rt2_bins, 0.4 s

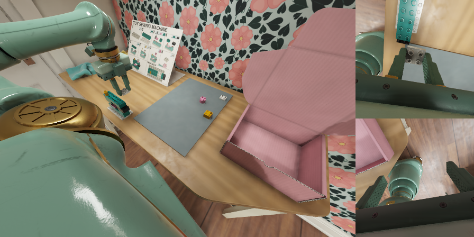R 457 -227 229, 0 0 -100, 0 -100 0, 110. L 259 505 141, 1 -1 -100, 98 18 0, 31. Base. Head 49 49. Camera 159 59 424, 43 50 -75, 75 -66 0

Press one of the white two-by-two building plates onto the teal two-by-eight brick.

0 128 128 128 128 128 128 0 105 150 107 128 128 128 208 128 128 128 128 128
